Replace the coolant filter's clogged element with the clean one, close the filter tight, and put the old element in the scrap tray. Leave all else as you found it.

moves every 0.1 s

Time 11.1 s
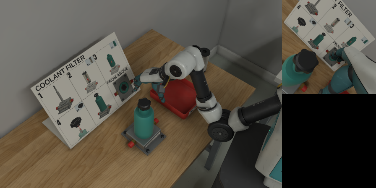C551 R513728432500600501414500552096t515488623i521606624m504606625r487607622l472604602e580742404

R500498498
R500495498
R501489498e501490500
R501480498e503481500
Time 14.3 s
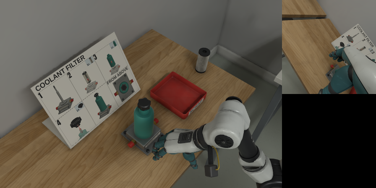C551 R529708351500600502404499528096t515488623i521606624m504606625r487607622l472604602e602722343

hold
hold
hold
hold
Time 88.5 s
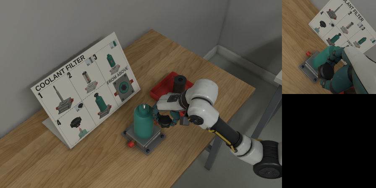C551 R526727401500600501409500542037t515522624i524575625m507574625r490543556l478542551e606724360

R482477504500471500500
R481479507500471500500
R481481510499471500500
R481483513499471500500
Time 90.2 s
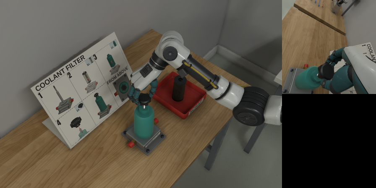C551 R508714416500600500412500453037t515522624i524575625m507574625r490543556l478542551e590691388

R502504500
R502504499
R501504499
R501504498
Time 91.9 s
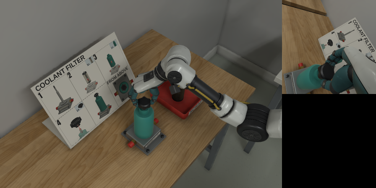C551 R508720416500600499400500508037t515521624i524574625m507573625r490543556l478542551e594703381

R499500498500559500500
R499500498501559500500
R499500499501559499500
R499500499501559499500
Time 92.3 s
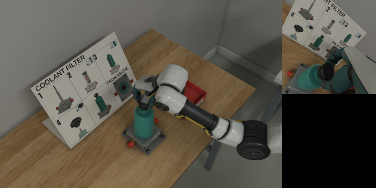C551 R508720415500600499439501579037t513521624i524573625m507573625r490543556l478542551e590705367

R499499499501555500500
R499499499501549500500t505533489i499485496m499485495
R500499500501541500500t504522494i499490498m499490497
R500499500501525500500t502505500i500498500m500498500
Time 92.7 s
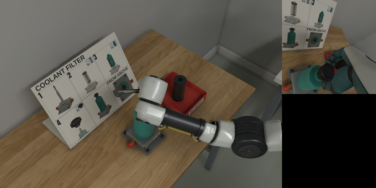C551 R508720415500600500499500600038t512520624i524573625m506573625r490543556l478542551e581693362

Rt501499500i500502500m501502500
Rt501498500i500505500m501504500
Rt502494500i500508500m500507500r500500501l500500501
Rt503492500i500507500m500507500r500499504
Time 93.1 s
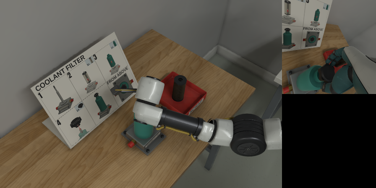C551 R507720416500600500502500600050t513514624i524579625m507579625r490542556l478542552e580691362

Rt503494500r501497505l501498505
Rt502499500i500501500r500498506l501499503
Rr500500504l501498504
Rt500502500r500500504l501498503
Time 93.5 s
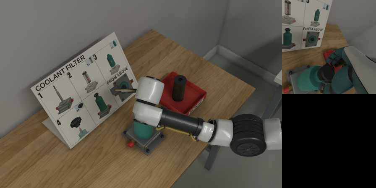C551 R507720416500600500502500600055t515511624i524581625m507582625r490540563l479539556e580691362

Rr500500502
Rr500500502l500500502
hold
Rr500500501
R495499506500497500500
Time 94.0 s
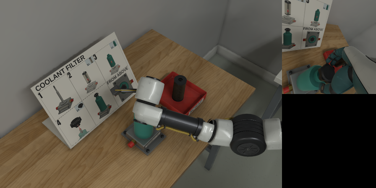C551 R507720416500600500502500600055t515512624i524581625m507582625r490540566l479539559e580691362

R486499517500493500500
R484499523500490500500
R488498524500489500500t501504500
R498499522500489500500t500509500
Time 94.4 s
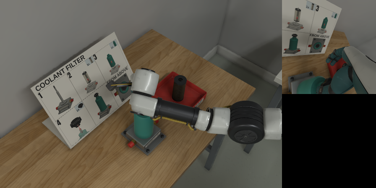C551 R501721424500600499488501599062t520504624i524581625m507582625r490540566l479539559e578681367

R507499520501489500500t497512500
R515499513501488501500t493510499
R521499506501488500500t490508499
R521500495500488499500t487501500
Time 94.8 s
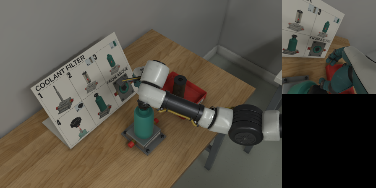C551 R504720430499600500475500597045t521522623i524581625m507582625r490540566l479539559e583691371

R517501484500488499500t489494500
R508501477500488500500t492491501
R499501474500488500500t497488501
R489501476500488500500t502488501
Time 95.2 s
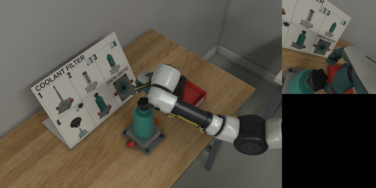C551 R508721422500600500457500590051t504516623i524581625m507582625r490540566l479539559e587700368

R482501481500488500500t506490501
R477500489500489500500t510495501
R476499497500489500500t514502502
R479499507500489501500t515509502
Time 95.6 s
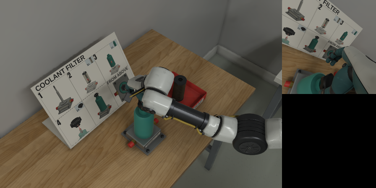C551 R500721418501600500443500582067t513499624i524581625m507582625r490540566l479539559e584696367

R485499517500489501500t510514501
R495499520500489501500t504516500
R506498519501489501500t498515500
R515499512501488500500t493510500
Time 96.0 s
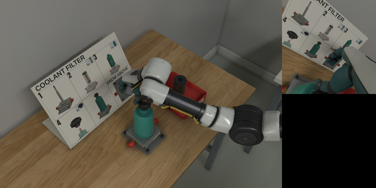C551 R497721425500600500431500573047t527519624i524581625m507582625r490540566l479539559e583692372

R521500505501488500500t490503500
R522501495500488500500t488495500
R520502485500488499500t489488501
R512502476500488499500t493482502
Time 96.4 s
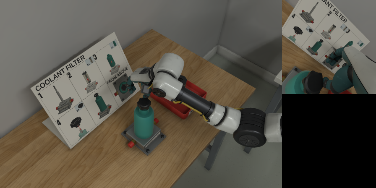C551 R505721425500600500420500561042t510525623i524581625m507582625r490540566l479539559e589701374

R502501471500488500500t499481502
R492501472499488500500t504484501
R484501476499488500500t510491501
R479499485500489500500t513499501
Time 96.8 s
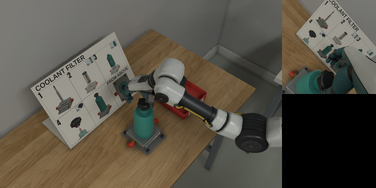C551 R503721416500600500412500548066t506501623i524581625m507582625r490540566l479539559e589702371

R477499494500489501500t512507501
R480499505500489501500t507512501
R487499514500489500500t501514500
R497499518500489500500t497514500
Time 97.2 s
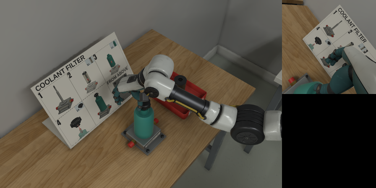C551 R493721417500600499405501532057t527510624i524581625m507582625r490540566l479539559e585694373

R506499519501489501500t491511500
R516500514501488501500t488503500
R523501507501488500500t487496500
R525502497500488499500t489488501
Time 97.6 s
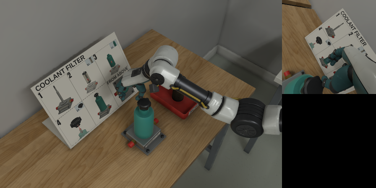C551 R498721423500600501402500517038t514528622i524581625m507582625r490540566l479539559e587694379

R522502486500488499500t494482502
R514501476500488500500t499482502
R506501471499488500500t504486501
R496500472499488500500t508492501
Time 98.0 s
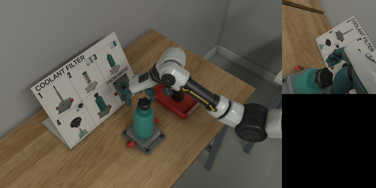C551 R504721416500600500400500503060t505506623i524581625m507582625r490540566l479539559e591701379

R488500476500488500500t511499501
R482499484500489500500t511506501
R479499493499489500500t507512501
R481500503500489501500t500516500
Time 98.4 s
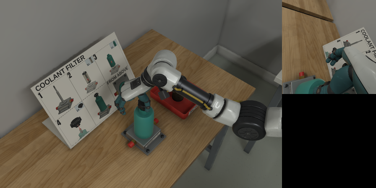C551 R496722409501600500401501485064t525502624i524581625m507582625r490540566l479539559e587694377

R486499512500488501500t495517500
R496499518501488501500t493514500
R506499521501488501500t490507500
R517501515500488500500t489498500
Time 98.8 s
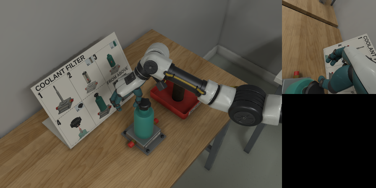C551 R494721415500600500405500469039t522527622i524581625m507582625r490540566l479539559e583681382

R524501509500488500500t486491501
R527502498500488500500t490484502
R526502488500489500500t497480502
R521501482500492500500t503484501
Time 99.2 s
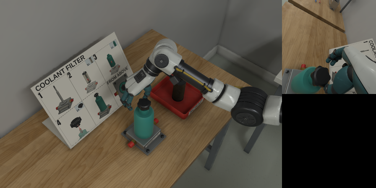C551 R503722416499600500411499455055t504512623i524581625m507582625r490540566l479539559e588689386

R516499482t507491501
R511498492t510496501
R507497507500499499500t508500501
R505497512t505504500
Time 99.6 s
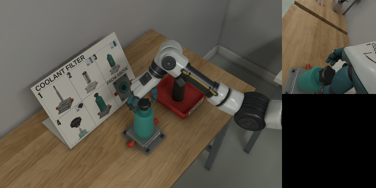C551 R507721415500600501412500453060t515506624i524581625m507582625r490540566l479539559e591694386

R503498507t501506500
Rt500505500
hold
hold
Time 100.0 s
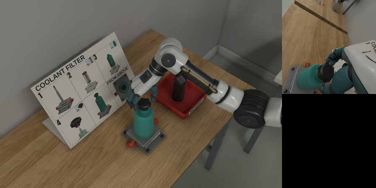C551 R507721416500600500412500453055t515511624i524581625m507582625r490540566l479539559e591693387

hold
Rt500502500i500498500m500498500
Rt500512500i500488500m500488500
Ri500488500
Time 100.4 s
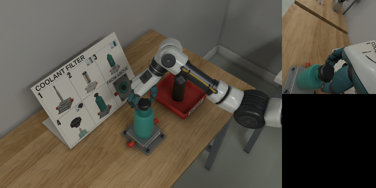C551 R507722416500600500412500453042t515518624i524574625m507574625r490540566l479539559e591694387

Rt500510500i500495500m499493500
Rt500502500m499499500
Rt501517496i498491498m499492497r500500498l500501499
Rt503531490i498483495m500485494r500500497l501500497
Rt504538486i498479494m500482493r500500497l501501497
R501498499500501500500r500500497
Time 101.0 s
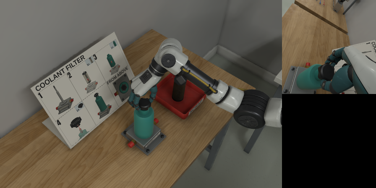C551 R507722416500600500412500453037t515520624i524573625m506572625r490540563l479539557e591694387

R501497498500512500500t504538486i497478494m499481493r500500497l501500498
R501498498500527500500r500500497l500500498
R501498498500537500500r500500497l500500498
R500498498500539500500t504537487i497479494m499482494r500501497l500500498
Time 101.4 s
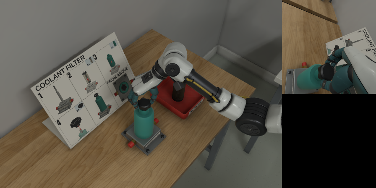C551 R507722416500600500401500483037t515520624i524573625m506572625r490540559l479540554e594701383

R500498498500539500500t504535488i497480495m500483494l500501498
R500498498501540500500t504534488i498481495r500501498
R500498498501541500500t504533489m500484494l500501499
R500498498501540500500t504532490i498482496m499485495r499501499l500501499
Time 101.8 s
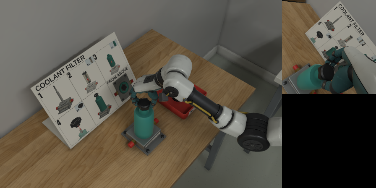C551 R507722416500600500405500532037t514520624i524572625m507572625r490541557l479541552e593707373

R500498498501540500500t505531491i497483496
R500498498500540500500i497484496m500486496r500501499
R500498499500540500500t505529492r500502499
R500498499501540499500i498485496m500487496
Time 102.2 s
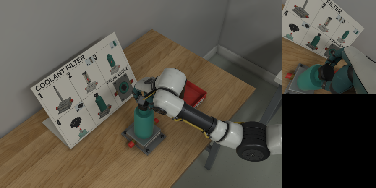C551 R508722416499600499444500583037t513519624i524572626m506571625r490543556l478542551e589705365

R500498498501540499500t506529492
R500498498500540499500
R500498499500536500500t507530491i498485496m499486495
R500498499500532500500
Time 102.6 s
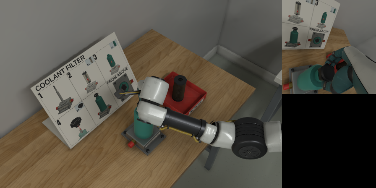C551 R507722416499600500495500600037t510519624i524571625m506572625r490543556l478542551e582693362

R501498498500528500500t511531491i498485496
R501498498500520499500t513532491m500485495
hold
R501498499500498501500t516532490m499484494
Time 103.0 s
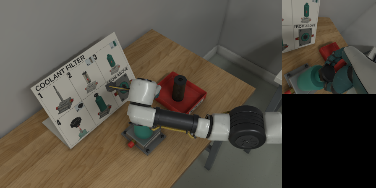C551 R507722416500600500522500598037t507520624i524570625m507573625r490543556l478542551e577681363

R501498499500496501500t518532490
hold
hold
Rt518532490i497485496
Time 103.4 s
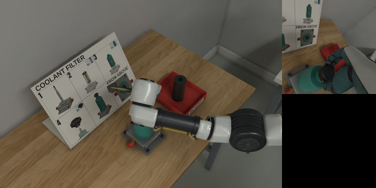C551 R507722416499600501518500598037t509519624i524571625m506572625r490543556l478542551e578684363

R500498499500500500500
Rt519533490
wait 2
Rt514527493i498487497m499487496
Rt506511499i499495499m500495499
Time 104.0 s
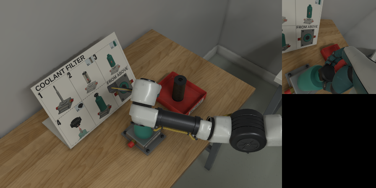C551 R507722416499600501517500599038t510519624i524571625m506572625r490543556l478542551e578685362

Rt500499500i500501500m500501500
Rt501497500i500503500m500503500
R501499498t502496500i500505500m500505500
Rt504493500i500509500m500509500r500499502l500499503
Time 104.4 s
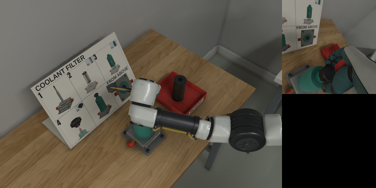C551 R507722416499600501517500598046t510515624i524575625m506577625r490543556l478542551e578684363

Rt504495500i500507500m500506500r500498506
Rt504498500m500502500r500499504l501497504
R502497498t502499500i500503500m500502500r500498506l501499504
R502489498t501499500i500503500l501499504
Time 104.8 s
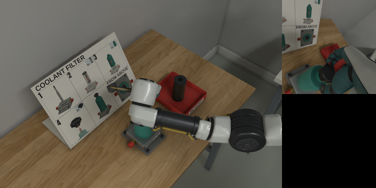C551 R507721416499600500518500598056t514511624i524582625m506582625r490541563l479539557e578685362

R502480498t501497500i500505500m500504500l500501503
R505478498500499504500t501489500i500512500m500512500r500500502l500500502
R510481497500498508500
R516486496500496511500
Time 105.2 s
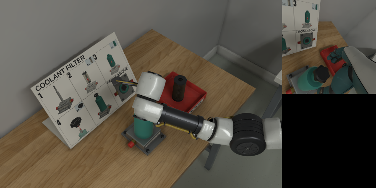C551 R509714415491600500516501599078t515501624i524594625m506594625r490540565l478539559e580689362

R518487496500495513500
R520490495499494515500
R521490495499493517500
R524491494500492519500
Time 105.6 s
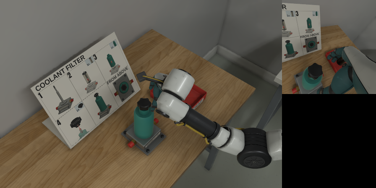C551 R516710413469595498506504600080t515499624i524594625m506594625r490540566l478539559e589706360

R527491494500492521500
R529491493500491523500
R531491494500490525500
R530492494500491524500
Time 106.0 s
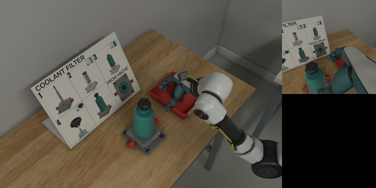C551 R527707411440580492491503600080t515499624i524594625m506594625r490540566l478539559e604723359

R527492494499492521500
R520493494499493516500
R514495495500495512500
R507497496500497507500
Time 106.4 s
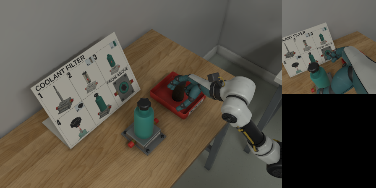C551 R534704409425565486482500598080t515499624i524594625m506594625r490540566l478539559e621732363

hold
R500498499
hold
R500498499
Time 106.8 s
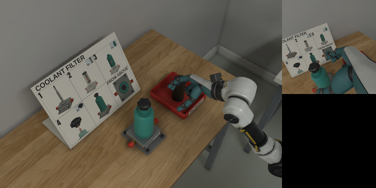C551 R534704409425564486482500598080t515499624i524594625m506594625r490540566l478539559e623733364

hold
hold
hold
hold
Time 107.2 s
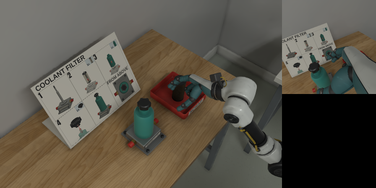C551 R534704409425564486482500598080t515499624i524594625m506594625r490540566l478539559e622733364

hold
hold
hold
hold
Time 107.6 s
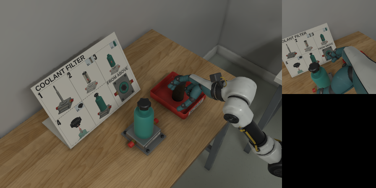C551 R534704409425564486482500598080t515499624i524594625m506594625r490540566l478539559e622733364

done
